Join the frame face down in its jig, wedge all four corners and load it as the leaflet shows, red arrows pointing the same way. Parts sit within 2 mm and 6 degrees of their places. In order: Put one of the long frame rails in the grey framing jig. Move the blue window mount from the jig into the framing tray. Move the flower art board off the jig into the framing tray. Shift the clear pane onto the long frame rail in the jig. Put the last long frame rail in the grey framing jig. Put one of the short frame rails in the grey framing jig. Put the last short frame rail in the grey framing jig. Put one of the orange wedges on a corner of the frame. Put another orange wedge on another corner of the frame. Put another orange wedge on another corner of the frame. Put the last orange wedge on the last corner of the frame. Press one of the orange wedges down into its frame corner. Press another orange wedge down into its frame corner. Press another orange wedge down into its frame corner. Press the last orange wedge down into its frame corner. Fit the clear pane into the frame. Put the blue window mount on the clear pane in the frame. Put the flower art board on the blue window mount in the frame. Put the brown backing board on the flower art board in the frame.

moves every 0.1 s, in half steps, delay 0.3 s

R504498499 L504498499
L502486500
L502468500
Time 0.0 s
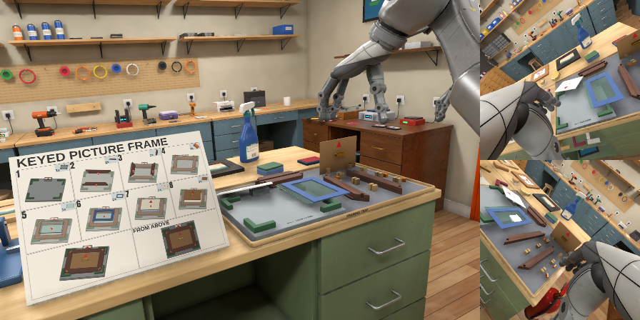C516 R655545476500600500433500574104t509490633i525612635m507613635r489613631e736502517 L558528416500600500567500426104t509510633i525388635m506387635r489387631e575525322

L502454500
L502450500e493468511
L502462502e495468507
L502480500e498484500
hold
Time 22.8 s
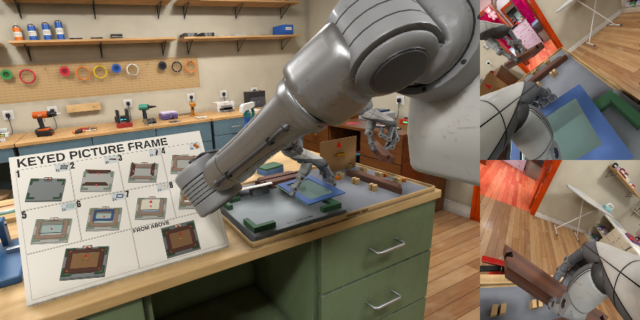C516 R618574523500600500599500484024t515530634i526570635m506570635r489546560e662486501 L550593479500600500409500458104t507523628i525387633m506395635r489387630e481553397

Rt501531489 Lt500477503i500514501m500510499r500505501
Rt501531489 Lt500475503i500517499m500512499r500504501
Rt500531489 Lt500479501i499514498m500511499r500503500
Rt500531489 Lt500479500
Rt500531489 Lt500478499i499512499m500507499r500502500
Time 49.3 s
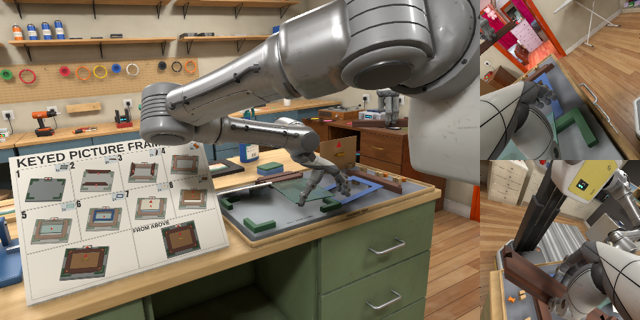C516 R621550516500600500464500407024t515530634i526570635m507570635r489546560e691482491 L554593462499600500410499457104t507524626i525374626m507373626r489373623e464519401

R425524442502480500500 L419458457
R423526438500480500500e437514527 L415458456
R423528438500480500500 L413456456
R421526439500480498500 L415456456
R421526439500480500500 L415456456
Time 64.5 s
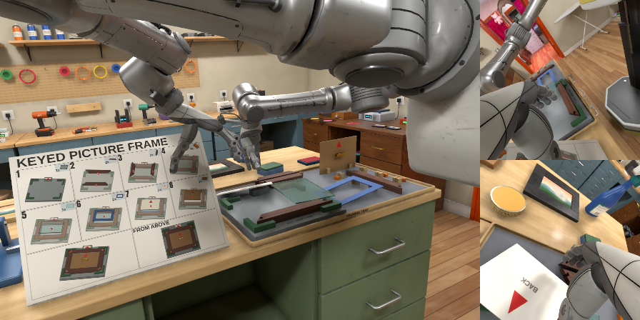C516 R504581498516594471498529596104t507476627i525626626m507627626r489628622e585523476 L478552423500600500410500457104t507524626i525374626m507373626r489373623e450472333

hold
R508510497500500502500
R509522493498500502500
R511530490
R508528489
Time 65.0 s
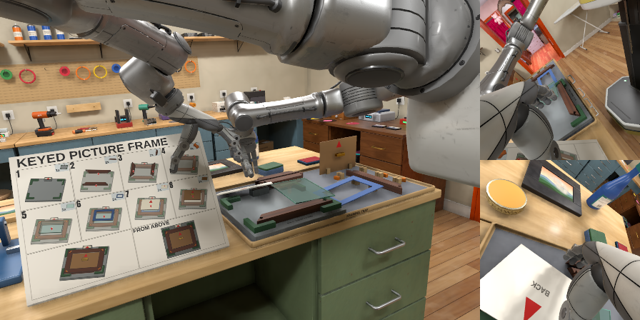C516 R501584498515594470503530595104t507475626i525627625m507627626r489628622e583524473 L478552423500600500410500457104t507524626i525374626m507373626r489373623e450472334

R508526489e497508494
R508524489
R507514493500502500500
hold
hold
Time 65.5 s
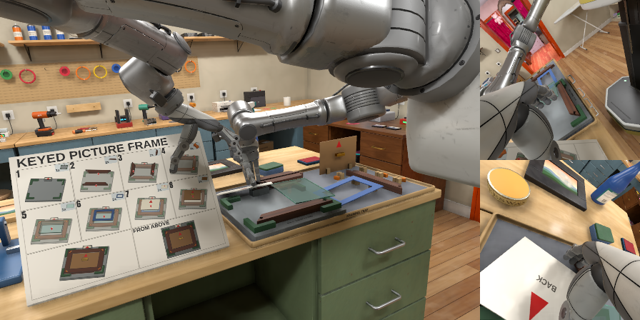C516 R503592495515594470502530595104t507475626i525627625m507627626r489628622e585528473 L478552423500600500410500457104t507524626i525374626m507373626r488373623e450472333

Rt500502500i500498501m500498501r500499501
Rt501505502i500495504m500495504r500495504
Rt501505502
Rt501505502i500495503m500495503r500495504
Ri500493504m500494503r500494503
Rt500498499i500498501m500495503r500494503
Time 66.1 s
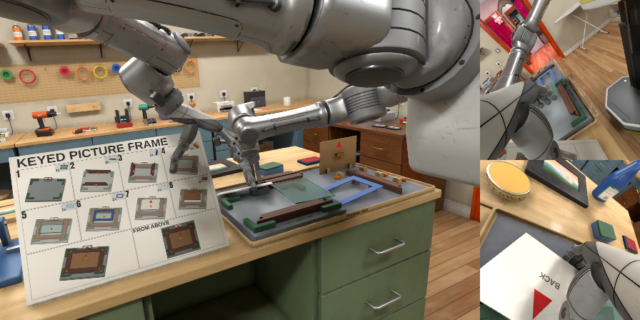C516 R503593495515594469503530595104t507479627i525625628m507624629r489625624e585529473 L478552423500600500410500457104t507524626i525374626m507373626r488373623e450472334

Rt499505502i500496502m500499500r500498500
Rt500514505i500494502m500499499r500499500
Rt500522506i500491503m500498499
Rt500520505m500496500
Rt500522505i499487504m500493502
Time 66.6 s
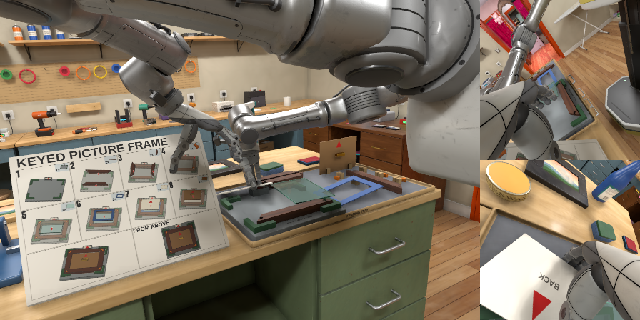C516 R503593495515594469503530595104t507479627i525621630m506620631r489620627e585529473 L478552423500600500410500457104t507524626i525374626m507373626r489373623e450472334

Rt500520505m500492503r500497501
Rt500520505
R504496499t500520505
R504482499t500520504
R502466500500498500500t500521505r500497501
R500448502500494502500t500520505
R497444507501486504500t500520505m500493501
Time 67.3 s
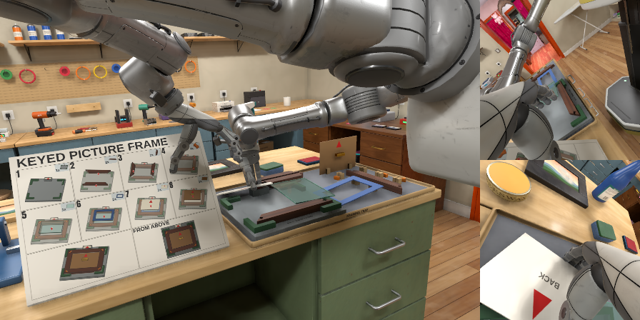C516 R503593495515594469503530595104t508481628i525621630m507620632r489621627e585528473 L478552423500600500410500457104t507524626i525374626m507373626r489373623e450472334

R492462511501476506500t500520505
R488486516503470508500t500521505
R486504518503466510500t500521505m500494501
R486510518504464512500t500521505
R487512520504464512500t500521505
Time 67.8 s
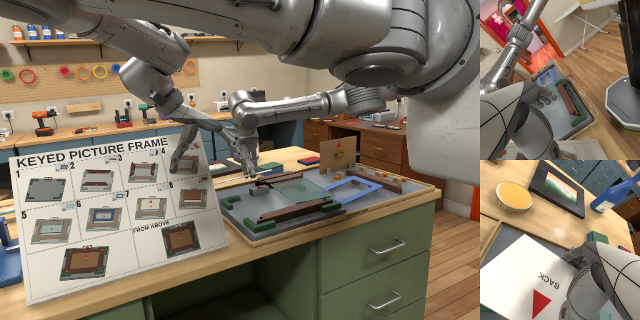C516 R501583497516595472490530595104t508481628i525621630m507620632r489621627e587524477 L478552423500600500410500457104t507524626i525374626m507373626r488373623e450472333

R487510520504466512500t500521505
R486510518502466512500t500521505
R488512518504466512500t500521505r500496501e511500508
R489514520504466512500t500521505
R487512520504466512500t500521505
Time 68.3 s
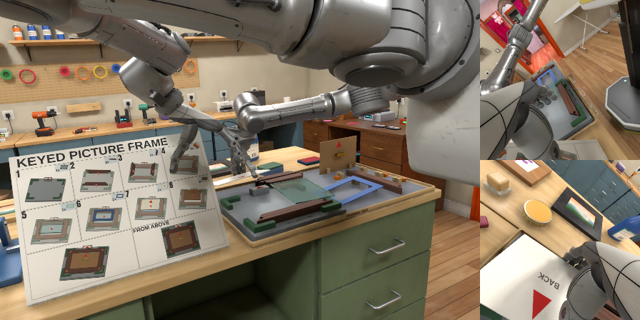C516 R497586503515597480458525587104t508481628i525621630m507620632r489621627e590525479 L478552423500600500410500457104t507524626i525374626m507373626r489373623e450472333

R486512518504464512500t500521505r500497501
R489512520504464512500t500521505
R489512520502466512500t500521505
R489512520502466512500t500521505i499488504
R488512518504466512500t500521505
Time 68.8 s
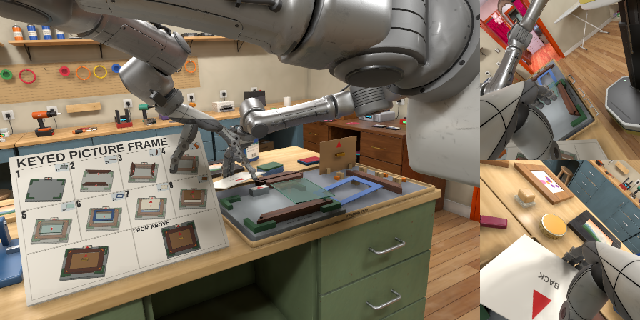C516 R492590508511599487430517570104t508481628i525621630m507620632r489621627e593526481 L478552423500600500410500457104t507524626i525374626m507373626r488373623e450472333

R488512518503466510500t500521505
R487510520503466510500t500521505
R486508518503468510500t500521505
R493504511503480508500t500521505
Rt500521505
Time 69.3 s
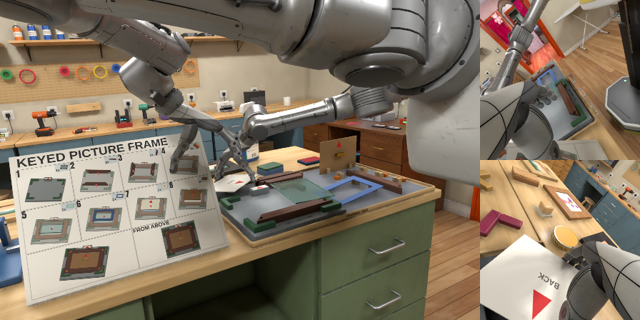C516 R488594514506599492411509545104t508481628i525621630m507620632r489621627e591526479 L478552423500600500410500457104t507524626i525374626m507373626r488373623e450472333

Rt500522505
Rt500522505
Rt500522505m500495501
Rt500521505r500496501
R505498495t500521505
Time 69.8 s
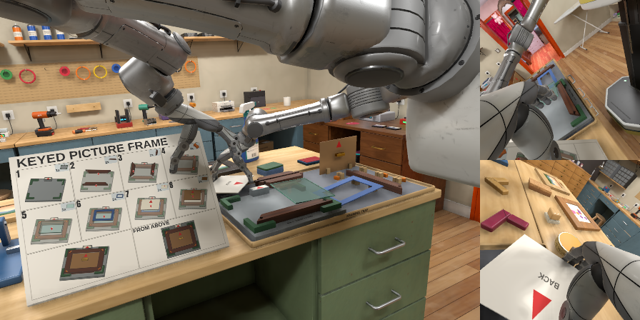C516 R486595516503600494406505534104t508481628i525621630m507620632r489621627e589526478 L478552423500600500410500457104t507524626i525374626m507373626r489373623e450472333

Rt500522505
R507496495t500522505
Rt500522505
Rt500522505
Rt500522505
R504502499498500502500t500522505m500495500
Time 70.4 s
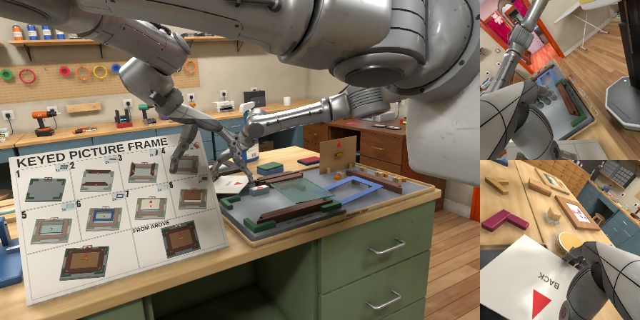C516 R486595516503600494406505534104t508482628i525621630m507620632r489621626e590526479 L478552423500600500410500457104t507524626i525374626m507373626r488373623e450472333

R504510499494502503500t500522505
R506516499492502503500t500522505
R506514499t500522505
R506512499t500522505
R504508497t500522505
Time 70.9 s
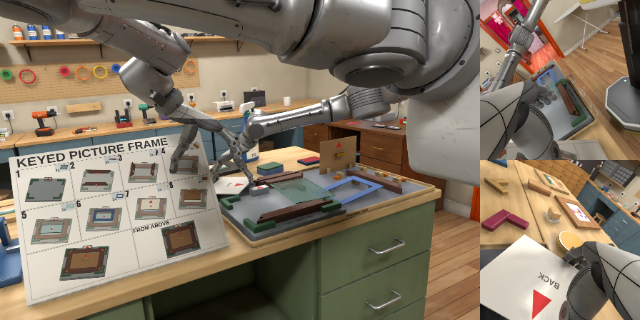C516 R486597516501600490406505534104t508482628i525621630m507620631r489621626e589527477 L478552423500600500410500457104t507524626i525374626m507373626r489373623e450472333

R504506497t500511503i500494502m500497501r500498501
Rt500499500i500500501m500500501r500500501
Ri500501500m500501500r500501500
Rt500499499i500500499m500501499r500501499
Ri500500499m500501498
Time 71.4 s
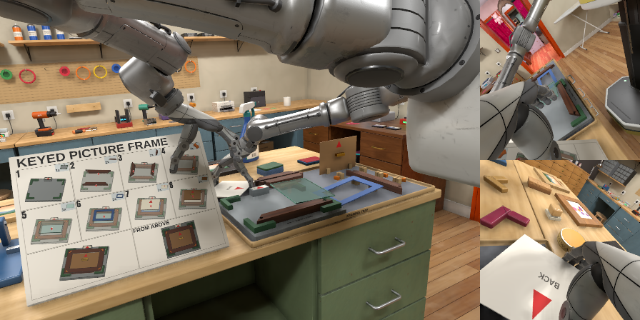C516 R486600516501599490406504534104t508480628i525623630m507621631r489622627e588528476 L478552423500600500410500457104t507524626i525374626m507373626r489373623e450472333

Rt500499499i500501499m500501498r500501498
Rt499495498i500505496m500504496r500504496
Rm500504497r500505497
Rt500497499i500502498r500503499
hold
Rt500499500
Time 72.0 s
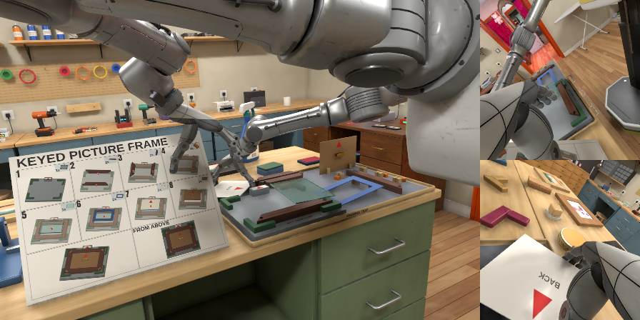C516 R486600516501599490406505534104t507477626i525626627m507624627r489625623e588528476 L478552423500600500410500457104t507524626i525374626m507373626r489373623e450472333

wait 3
R505472495t500499500i500501500m500502500r500501499
R509448495
R528434486502492502500e551476549
R553438472502482502500
R579460458502474502500
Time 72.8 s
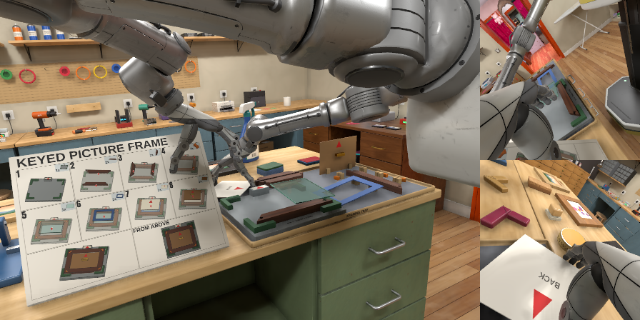C516 R486597516501600490406504534104t507475626i525627626m507627626r489628622e590527479 L478552423500600500410500457104t507524626i525374626m507373626r489373623e450472333

R596482450502466502500
R603494445502464502500
R603494443502462502500
R603496443502462502500e595492527
R603496445502462500500
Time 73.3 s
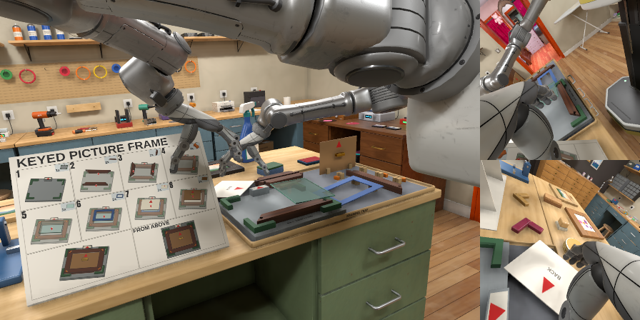C516 R503586507501600495401502515104t507475626i525628626m507628626r489628622e618526493 L478552423500600500410500457104t507524626i525374626m507373626r488373623e450472333

R602496447502464500500
R598496448502464500500
R585498456502470500500
R566498464500476500500
R537498479
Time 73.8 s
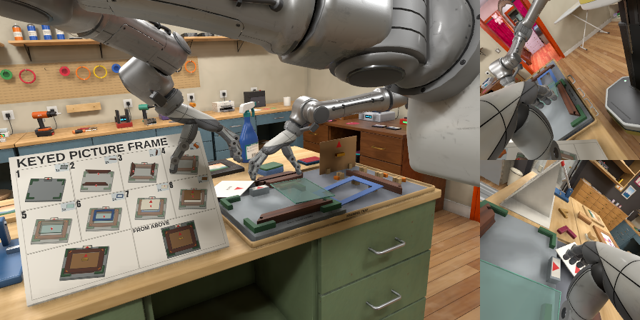C516 R529585494500600499402500482104t507475626i525628626m507628626r489628622e643524498 L478552423500600500410500457104t507524626i525374626m507373626r488373623e450472333

R515500492498494498500
hold
hold
hold
hold
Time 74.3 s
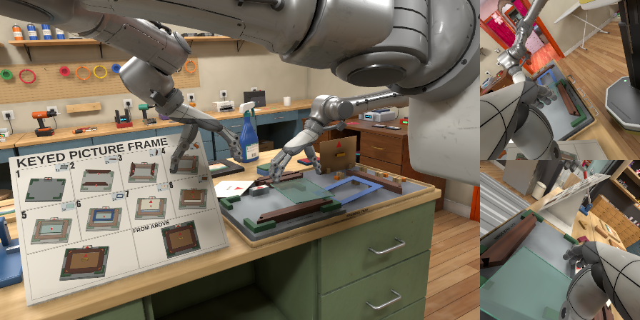C516 R540585488500600500405500468104t507475626i525628626m507628626r489628622e650522499 L478552423500600500410500457104t507524626i525374626m507373626r489373623e450472333

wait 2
R502500500
hold
R502498500
hold
R504504499
R504518497
R504528497
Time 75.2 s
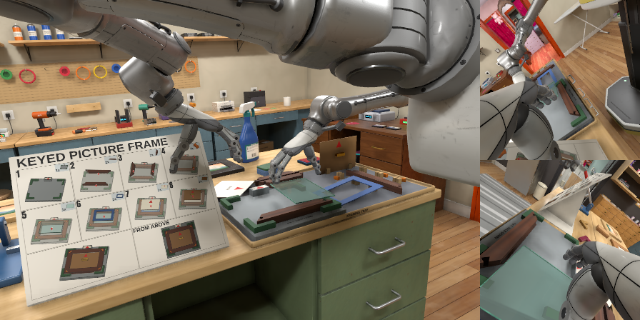C516 R540585488500600500405500468104t507475626i525628626m507628626r489628622e650522499 L478552423500600500410500457104t507524626i525374626m507373626r488373623e450472333

R502530500
R502528500
R502528498
R504522497
hold
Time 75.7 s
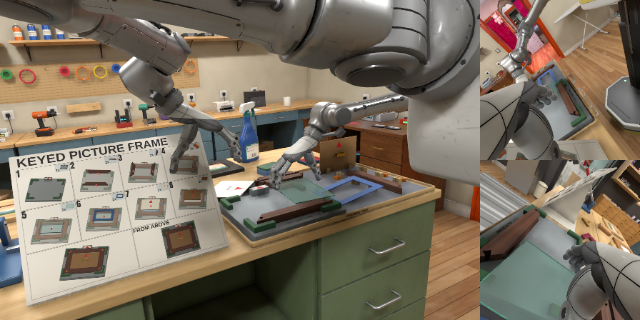C516 R540592488500600500405500468104t507475626i525628626m507628626r489628622e650526498 L478552423500600500410500457104t507524626i525374626m507373626r489373623e450472333

hold
hold
Rt500503501i500494504m500495503r500496503
Rt501504501i500493505m500494504r500495504
Ri500492505m500494504r500495504
Rt501503500i500492504m500494503r500494503
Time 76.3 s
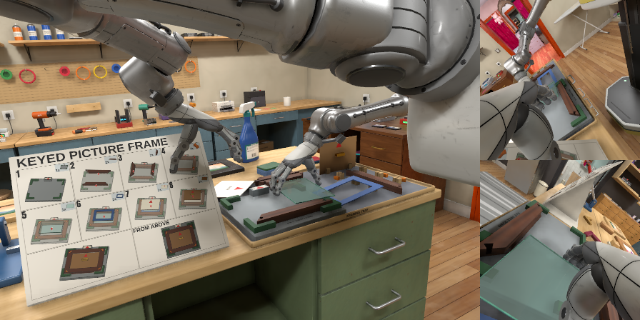C516 R540595488500600500405500468104t507475626i525627627m507627627r489627623e649528497 L478552423500600500410500457104t507524626i525374626m507373626r488373623e450472333

Rt500499499i500497501m500494503r500494503
Rm500494503r500494503
Rt500504502i499494503m500499500r500500501
Rt500511504i499490504m500498499r500499500
Rt500519506i499486505m500496500r500497501
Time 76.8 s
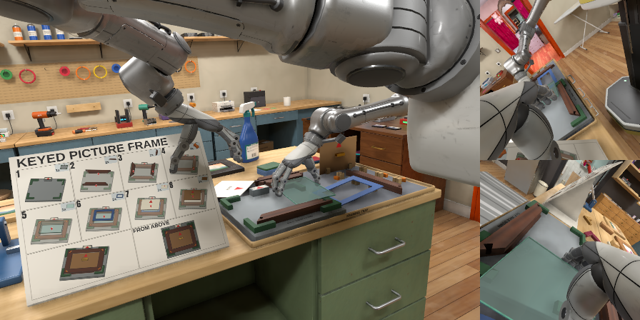C516 R540594488500600500405500468104t507478626i525621630m507619633r489619628e649528497 L478552423500600500410500457104t507524626i525374626m507373626r488373623e450472333

Rt500520505i499484504m500494500r500496501
Rt499519505m500494501
Rt499519505
Rt499519505
Rt499519505
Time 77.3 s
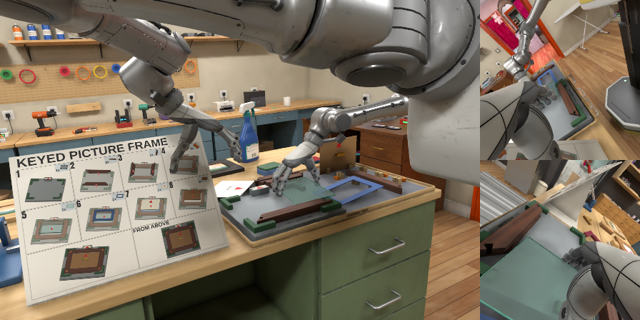C516 R540594488500600500405500468104t508480628i525620631m507619632r489620628e649528497 L478552423500600500410500457104t507524626i525374626m507373626r489373623e450472333

Rt499519505
R502492500t499519505
R502480500t499519505r500497501
R496468488t499519505i500485505
R488462469496498499500t499519505
R477466449491494495500t499518505
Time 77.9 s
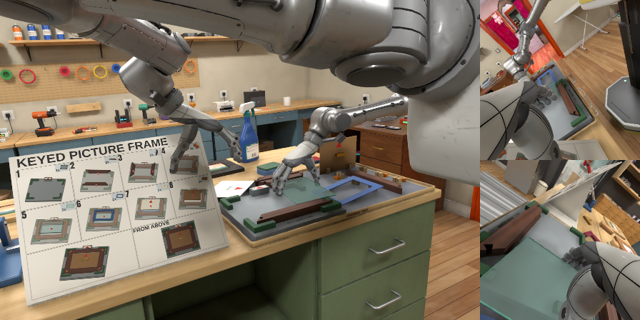C516 R540593488500600500405500468104t508480628i525620631m507619632r489620628e650527497 L478552423500600500410500457104t507524626i525374626m507373626r488373623e450472333

R468472432487490494500t499518504
R462478420485490494500t499518504
R460482417483490494500t499518504e437498497
R462486419483490494500t499517504
R465490422485490494500t499517504
